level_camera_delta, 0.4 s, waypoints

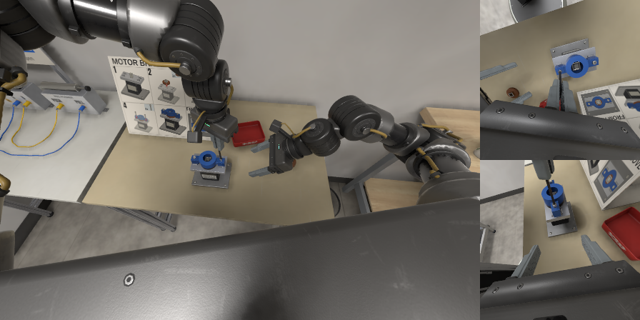R 46 474 279, -73 68 8, 11 0 99, 80. L -62 407 296, 0 100 -1, -83 0 56, 5. Base. Head -8 59. Camera 1466, 0 86 51, 100 0 0

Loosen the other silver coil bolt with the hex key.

R500500500 L498489499501571500495 B500500500
